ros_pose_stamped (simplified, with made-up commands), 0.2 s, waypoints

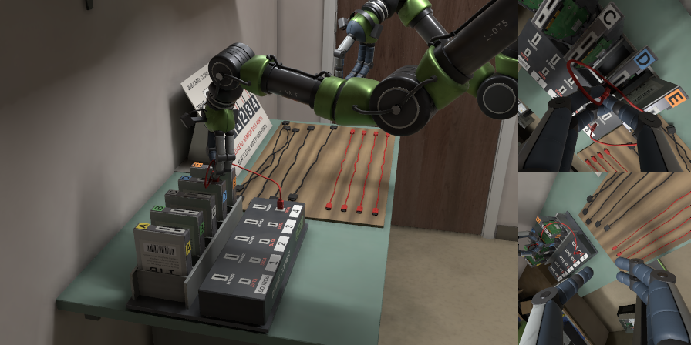R 466 -224 324, 27 27 -92, -52 -76 -38, 31, tips 0 -25 145, 12 23 147, -12 24 146. L 694 64 180, -3 22 -98, 67 -72 -18, 0, tips 0 5 143, 12 -8 146, -12 4 141. Base. Camera 315 1092 690, 24 -87 -43, -96 -26 -2
right_pose: {position: {x: 0.4657, y: -0.2240, z: 0.3235}, orientation: {x: -0.935, y: 0.296, z: -0.088, w: 0.173}}
right_gripper: {position: 0.0313}
right_thumb: {thumb_x: 0.0000, thumb_y: -0.0248, thumb_z: 0.1453}
right_index: {index_x: 0.0115, index_y: 0.0234, index_z: 0.1466}
right_middle: {middle_x: -0.0115, middle_y: 0.0239, middle_z: 0.1464}
left_pose: {position: {x: 0.6940, y: 0.0637, z: 0.1799}, orientation: {x: -0.928, y: -0.357, z: -0.027, w: 0.106}}
left_gripper: {position: 0.0000}
left_thumb: {thumb_x: 0.0000, thumb_y: 0.0050, thumb_z: 0.1429}
left_index: {index_x: 0.0115, index_y: -0.0084, index_z: 0.1455}
left_middle: {middle_x: -0.0115, middle_y: 0.0036, middle_z: 0.1411}
base: {forward: 0.0000, left: 0.0000, turn_left: 0.000}

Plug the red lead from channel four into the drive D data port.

right_pose: {position: {x: 0.4667, y: -0.2239, z: 0.3234}, orientation: {x: -0.935, y: 0.296, z: -0.088, w: 0.173}}
right_gripper: {position: 0.0318}
right_thumb: {thumb_x: 0.0000, thumb_y: -0.0246, thumb_z: 0.1456}
right_index: {index_x: 0.0115, index_y: 0.0244, index_z: 0.1468}
right_middle: {middle_x: -0.0115, middle_y: 0.0243, middle_z: 0.1465}
left_pose: {position: {x: 0.6933, y: 0.0639, z: 0.1701}, orientation: {x: -0.928, y: -0.356, z: -0.023, w: 0.106}}
left_thumb: {thumb_x: 0.0000, thumb_y: -0.0229, thumb_z: 0.1260}
left_index: {index_x: 0.0115, index_y: 0.0296, index_z: 0.1186}
left_middle: {middle_x: -0.0115, middle_y: 0.0207, middle_z: 0.1297}
base: {forward: 0.0001, left: 0.0000, turn_left: 0.000}
